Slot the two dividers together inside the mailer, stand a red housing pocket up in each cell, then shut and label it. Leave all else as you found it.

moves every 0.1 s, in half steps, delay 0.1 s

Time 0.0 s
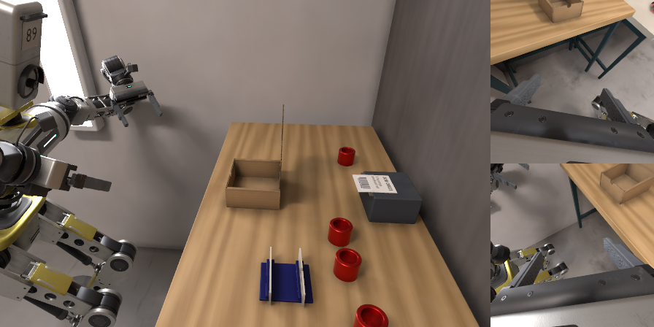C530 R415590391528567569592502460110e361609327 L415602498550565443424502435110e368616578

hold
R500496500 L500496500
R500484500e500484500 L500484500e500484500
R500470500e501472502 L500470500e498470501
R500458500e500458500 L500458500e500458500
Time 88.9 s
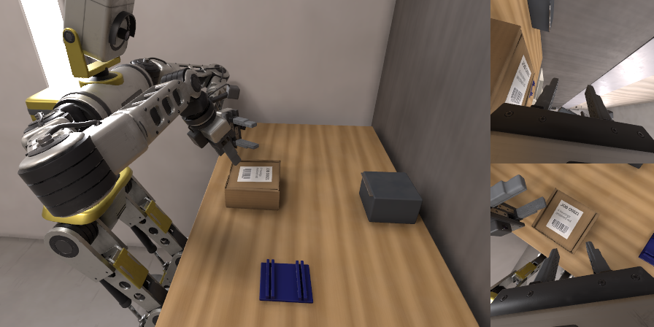C530 R488594418538588529562500421050e444551334 L504593446567487427491401510050e470585556

L510488507499496498500
L520476513498494497500
L533458521495492496500e499472508
L542448526495490496500e497466512
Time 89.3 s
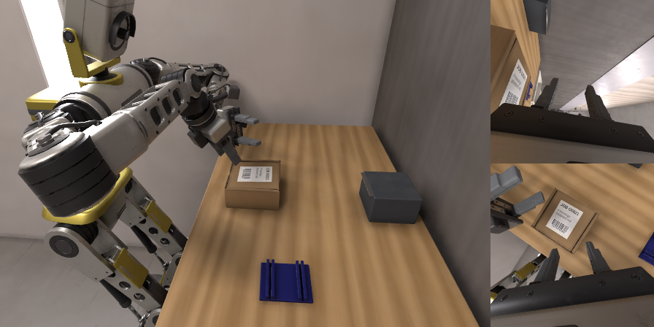C530 R488594418538588529561500421050e444551334 L507589448569484430489401511050e470582557

L546444528495488494500
L543446528495488494500
L537454523496490495500
L528466517498492497500
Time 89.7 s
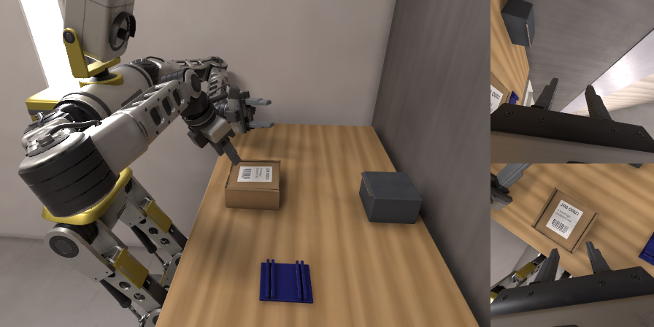C530 R488594418538588529561500421050e444551335 L517578454574479436484402513050e469577560

L514482509
hold
hold
hold
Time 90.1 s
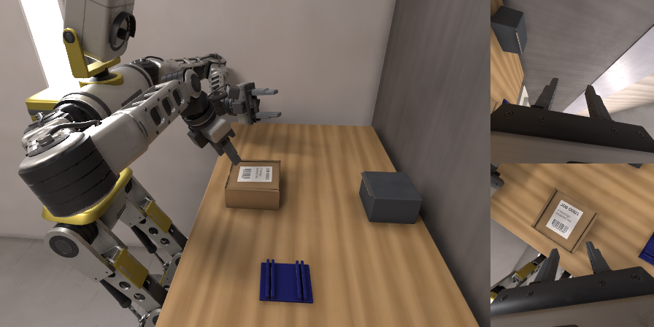C530 R488594418537588529561500421050e444551335 L519574455576478438482403514050e469576560

hold
hold
L499502498
hold
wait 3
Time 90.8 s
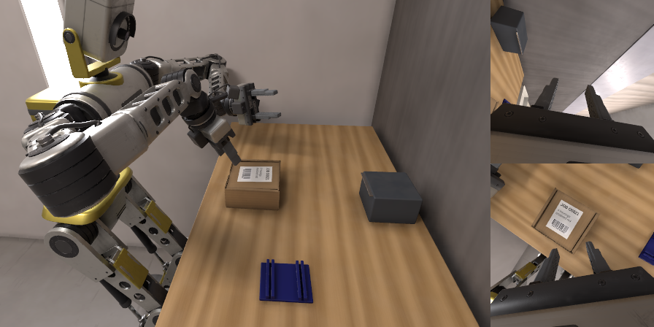C530 R488594418537588529561500421050e444551335 L519575455576478438482403514050e469577560

hold
hold
hold
hold
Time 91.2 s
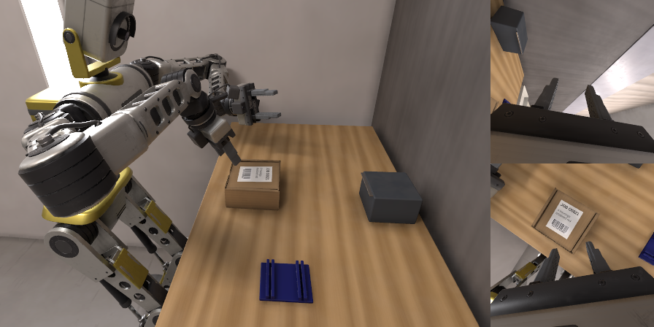C530 R488594418537588529561500421050e444551335 L519575455576478438483403514050e469577560

hold
hold
hold
hold
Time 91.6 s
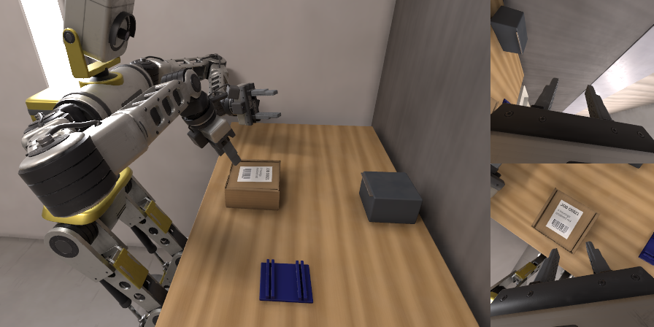C530 R488594418537588529561500421050e444551335 L519575455576478438483403514050e469577560

done
